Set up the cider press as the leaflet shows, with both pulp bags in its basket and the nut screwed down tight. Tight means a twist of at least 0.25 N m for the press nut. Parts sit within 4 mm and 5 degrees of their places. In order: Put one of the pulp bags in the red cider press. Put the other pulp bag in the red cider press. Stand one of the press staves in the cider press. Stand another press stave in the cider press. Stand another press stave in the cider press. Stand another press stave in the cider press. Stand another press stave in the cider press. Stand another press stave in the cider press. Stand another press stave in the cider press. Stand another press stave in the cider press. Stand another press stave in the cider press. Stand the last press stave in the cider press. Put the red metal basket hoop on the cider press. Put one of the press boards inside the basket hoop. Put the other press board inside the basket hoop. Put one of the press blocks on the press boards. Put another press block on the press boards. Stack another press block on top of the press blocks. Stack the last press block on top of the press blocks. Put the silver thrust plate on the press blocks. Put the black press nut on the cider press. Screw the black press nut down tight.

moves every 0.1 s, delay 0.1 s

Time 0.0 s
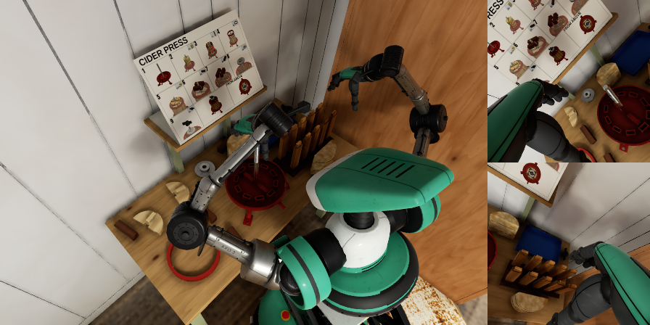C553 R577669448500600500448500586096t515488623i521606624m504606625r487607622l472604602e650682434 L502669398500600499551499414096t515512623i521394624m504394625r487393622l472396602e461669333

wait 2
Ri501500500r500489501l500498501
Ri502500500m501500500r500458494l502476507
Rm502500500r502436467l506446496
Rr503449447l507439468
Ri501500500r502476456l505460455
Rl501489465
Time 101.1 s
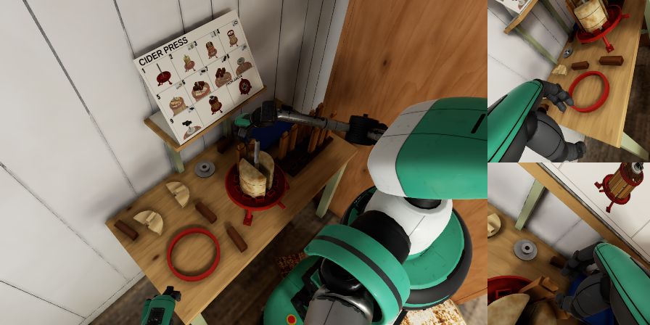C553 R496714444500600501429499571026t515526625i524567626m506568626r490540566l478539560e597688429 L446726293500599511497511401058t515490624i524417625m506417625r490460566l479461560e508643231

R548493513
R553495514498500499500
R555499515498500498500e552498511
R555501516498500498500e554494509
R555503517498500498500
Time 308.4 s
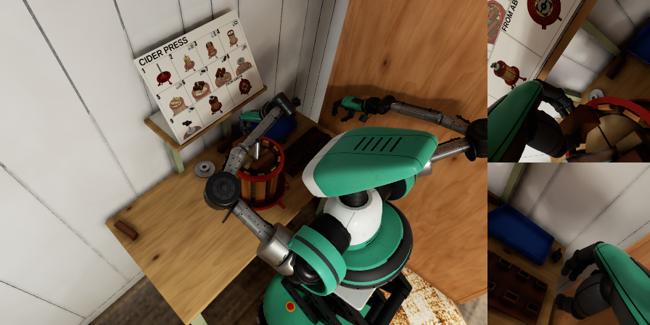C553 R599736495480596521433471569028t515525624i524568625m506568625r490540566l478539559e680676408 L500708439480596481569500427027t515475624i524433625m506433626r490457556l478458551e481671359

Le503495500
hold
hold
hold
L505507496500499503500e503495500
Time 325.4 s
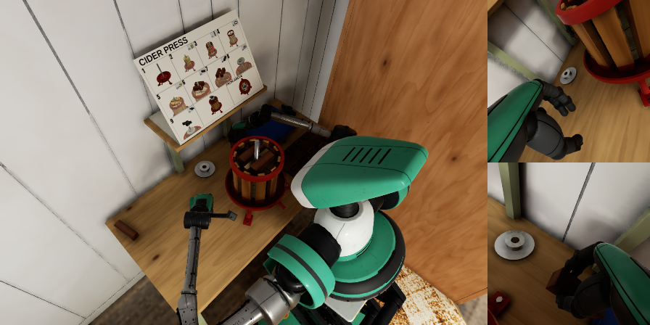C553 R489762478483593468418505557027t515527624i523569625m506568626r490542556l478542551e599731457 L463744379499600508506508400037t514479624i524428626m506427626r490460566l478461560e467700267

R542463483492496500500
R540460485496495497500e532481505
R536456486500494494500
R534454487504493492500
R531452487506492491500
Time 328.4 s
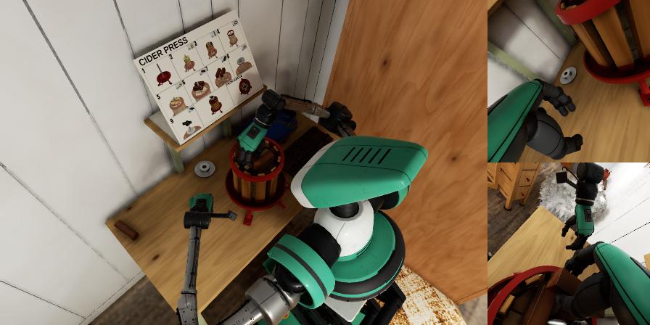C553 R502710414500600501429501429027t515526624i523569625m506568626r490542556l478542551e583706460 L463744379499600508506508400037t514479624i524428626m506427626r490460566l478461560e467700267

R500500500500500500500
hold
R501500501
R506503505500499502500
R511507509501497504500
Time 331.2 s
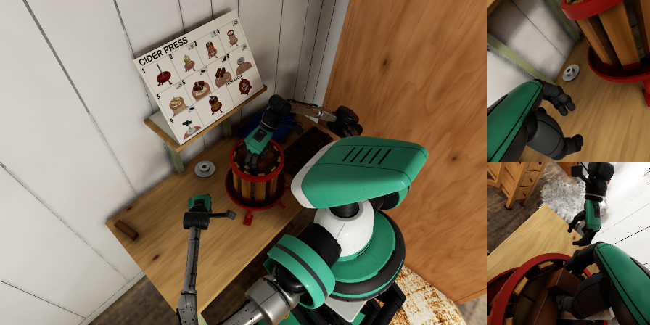C553 R506716417495600502431498427028t514526624i524569625m506569626r490543556l478542551e590711461 L460745379500600507515507401042t515482624i524424625m506425625r490460566l478461560e467700268

R500490500t500499500i500502500m500502500 L477507501499481498500
R500488500t500498500i500503500m500502500 L476508501499481498500
R501482500t500494500i500505500m500505500r500499501l500499501 L475508500500480498500
R502479501t501495500i500503501m500503500r500499502 L475507500500480498500
R505479503500501500500t501497500r500498506l501498505 L476507501500481498500
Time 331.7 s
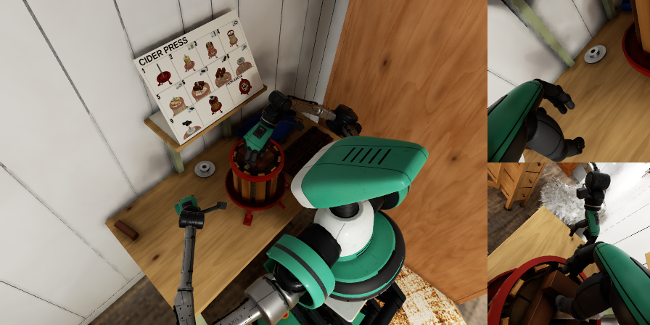C553 R506710417495600502431498427038t514521625i524574625m506573626r490542556l478541551e588707461 L447749379502600506547504412046t515484624i524423625m506423625r490460566l478461560e465701270

R510484505499503500500i500499500r500499504l501499504 L476507501500481498500
R517489510499505500500l501498504 L475508501500480498500
R525494514499507501500r500500502l500499505 L475507501500480498500
R534500520499510501500 L476508500500481498500
R541504524498512501500r500500502e558504502 L477507500500481498500
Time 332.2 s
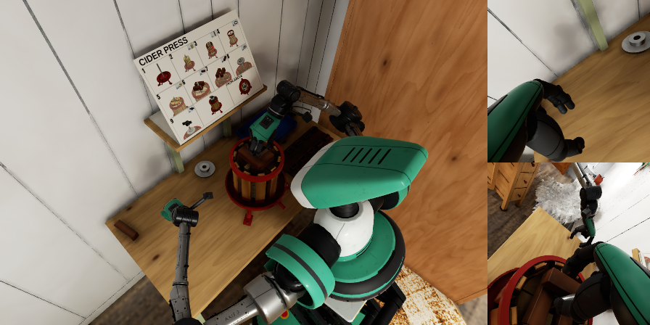C553 R516704423494600501424496435039t515519625i524573625m506574626r490541562l478539559e599707463 L433754379505600507576501435046t515484624i524423625m506423625r490460566l478461560e462702276

R546507526498514501500r500500502 L477507501501481498500e493498514
R548509527498515501500r500500502 L476507501501481498500
R548511528498516501500r500500502 L476507500501481498500
R548512528498516501500r500500502 L477509499501480498500
R546513527498516502500 L477508500501480499500
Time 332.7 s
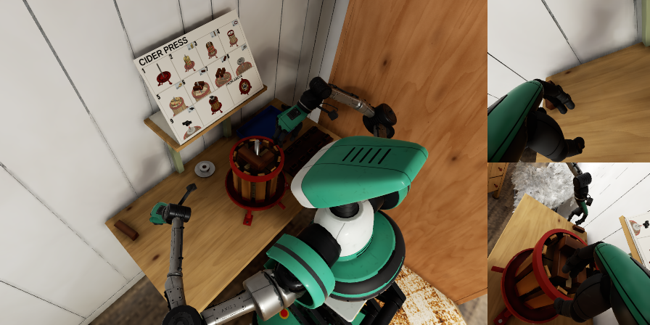C553 R540709437490600499410491458039t515519625i524573625m506574626r490541565l478539560e637705455 L422758380506599510593498464046t515484624i524423625m506423625r490460566l478461560e458702282

R542514525498516502500 L477507500501481499500
R534513520499514502500 L477508499502481498500
R525510515499510501500 L477508499502480498500
R514506509499505501500 L477509501502480499500
L477509501501481499500
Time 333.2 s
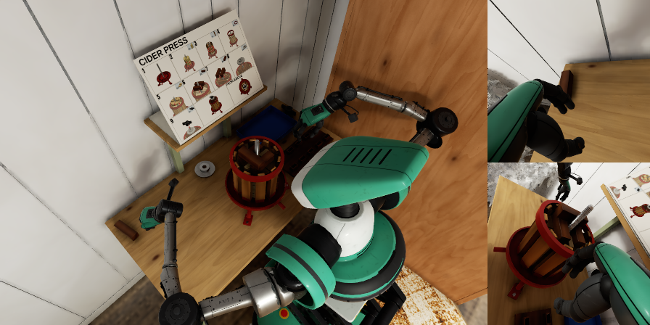C553 R554714446487599499404487477039t515519625i524573625m506574626r490541566l478539560e662687432 L411762379505599514600496495046t515484624i524423625m506423625r490460566l478461560e455703290

L477508500502481499500
L478507500502481499500
L478508500502480500500
L478509500502480500500e496501522
L478509500502481500500
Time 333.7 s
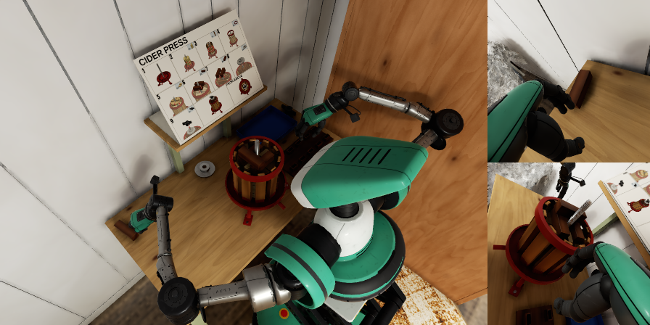C553 R555714447486599499404486477039t515519625i524573625m506574626r490541566l478539560e662687431 L399766380501598518596494529046t515484624i524423625m506423625r490460566l478461560e453705301

L479508499502481500500
L480508499502481500500
L479508499503480500500
L479508500503480500500
L480508500502481501500
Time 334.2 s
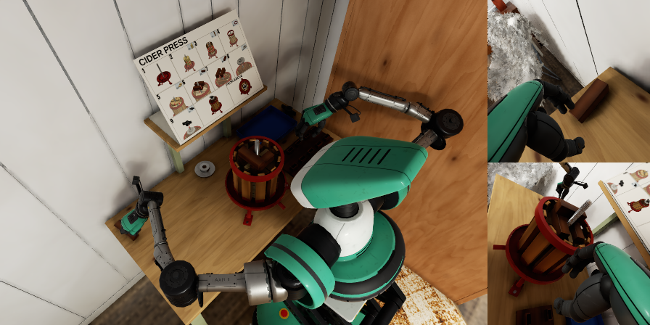C553 R555714447486599499404487477039t515519625i524573625m506574626r490541566l478539560e662687432 L388771379495597522580491559046t515484624i524423625m506423625r490460566l478461560e453707312

L481507500502482501500
L482507499502482501500
L485506499502485501500
L490504499501489501500
L495502499
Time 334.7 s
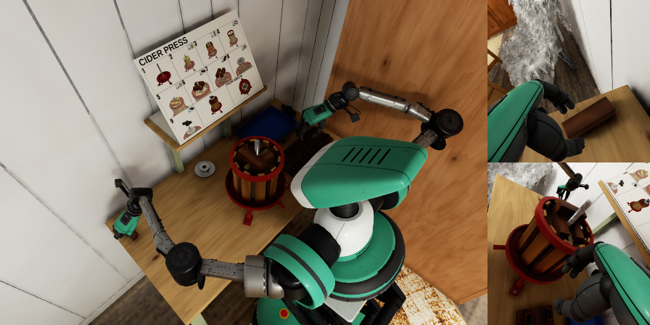C553 R555715447487599499404487477039t515519625i524573625m506574626r490541566l478539560e662687432 L378774379487597522560490580046t515484624i524423625m506423625r490460566l478461560e454710325

hold
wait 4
R500500500
hold
hold
L500510499501499500500
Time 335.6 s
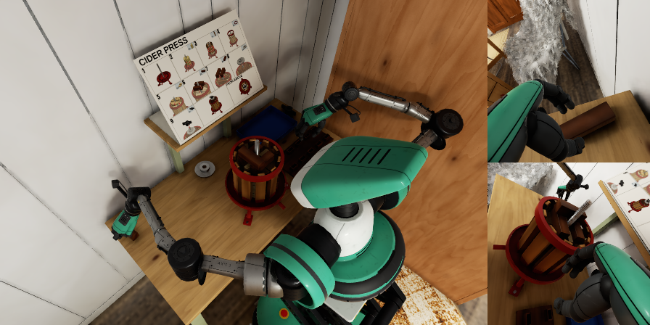C553 R555715447486599499404487477039t515519625i524573625m506574626r490541566l478539560e662687432 L378775379486597522557490581046t515484624i524423625m506423625r490460566l478461560e454711326

R500500499 L501520498
L501526499e503508505
R500500500 L500521500
L500513500
hold
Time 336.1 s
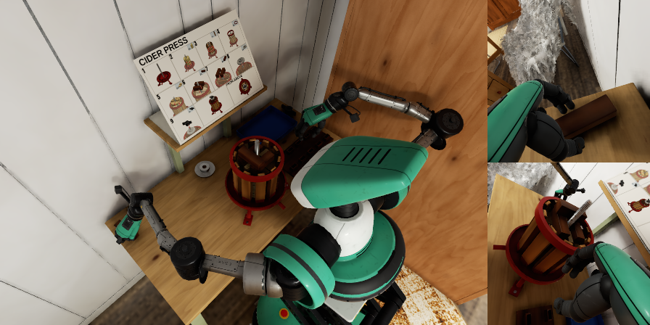C553 R555715447487599499404487477039t515519625i524573625m506574626r490541566l478539560e662687432 L378785379486596523557489582046t515484624i524423625m506423625r490460566l478461560e456714328

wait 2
Lt500494500i500505500m500504500
hold
Li500505500m500505500
Lt500496500i500505500m500504500
Lt500496500i500505500m500504500
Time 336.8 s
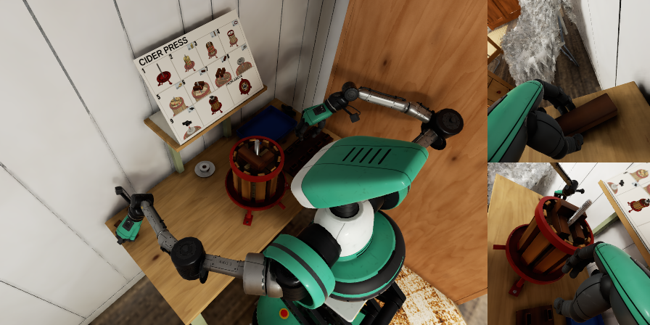C553 R555715447486599499404487477039t515519625i524573625m506574626r490541566l478539560e662687432 L378785379486596523557489582035t515478624i524429625m506427625r490460566l478461560e456714328

Li500505500m500504500
Lt500501500i500501500m500504500
Lm500504500
Lt500498499i500502499m500499500
Lt500489498i499506499m500502499r500500499l501499499
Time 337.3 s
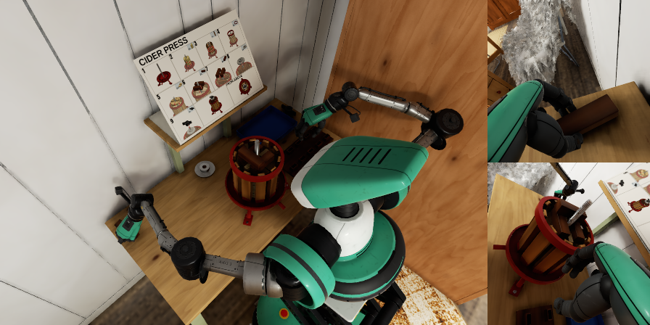C553 R555715447486599499404487477039t515519625i524573625m506574626r490541566l478539560e662687432 L378785379486596523557489582031t515478625i524432626m506432625r490460566l478461560e456714328

Lt501482496i499508498m500505498r500500497l501500497
Lt502480495i499510497m500508497
Li499511497r500500497l501500497
R503500503500501499500 L500495500m499508497r500500497l501499497
R508501510500502499500 L500487500
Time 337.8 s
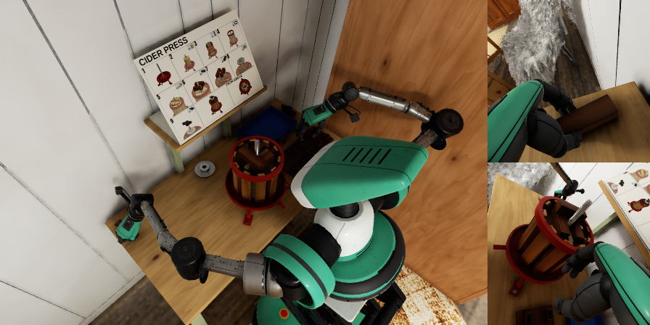C553 R555715447487599499403487477039t515519625i524573625m506574626r490541566l478539560e662687431 L378784379486596522557489582027t515475624i524433625m507432625r490460562l479461556e456714328

R513502517500503498500 L501474500500502500500r500500497l500500498
R517502522500504498500 L503462500500504500500r500500497l500500498
R517502521500505498500 L507452502500508500500
R515501518501504498500 L510446503500512500500e494476475
R510501512 L513444504500516500500r500499498l500499498e496475472
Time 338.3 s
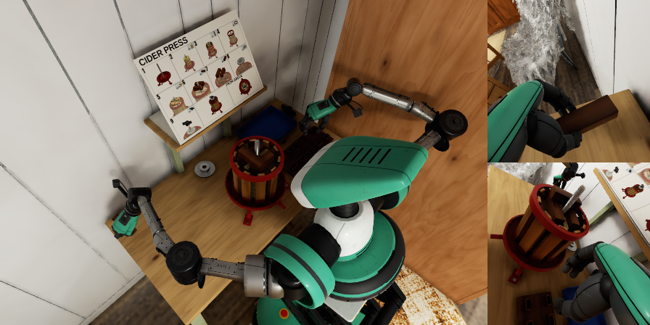C553 R562716457490599499402490484039t515519625i524573625m506574626r490541566l478539560e664685427 L380765380488596524565489575027t515475624i524433625m506432625r490460558l479460553e453706319

R505501506500501499500 L515446505500519500500e498478473
L516448506500520500500e500482475
L517451506500520500500r499498499l500499499e501484478
L518455506500520499500e501486483
R500499499 L518456507500520499500e502487485
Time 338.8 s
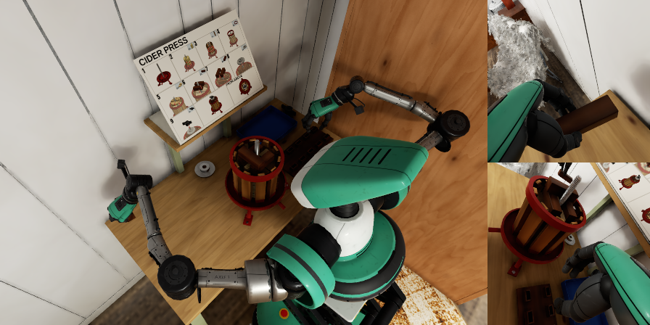C553 R564716458491600499402491485039t515519625i524573625m506574626r490541566l478539560e665685427 L388742382496596526585490552027t515475624i524433625m506432625r490459556l478459551e453697307

L518458507500520500500
L519460507500520500500
L520461507500520500500
L520462508500520500500
L521463508500520500500
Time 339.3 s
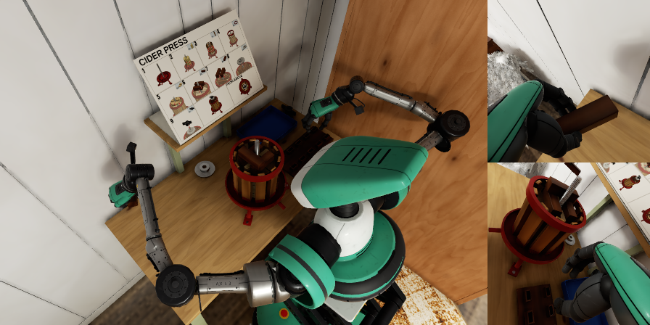C553 R563716458491600500402491485039t515519625i524573625m506574626r490541566l478539560e665685427 L398721386505596526597489520027t515475624i524433625m506432625r490458556l478458551e454691302

L522464509500520500500
L522464509500520500500e502489499
L523465510500520500500e502486502
L524466511500520500500
L526467511500520500500
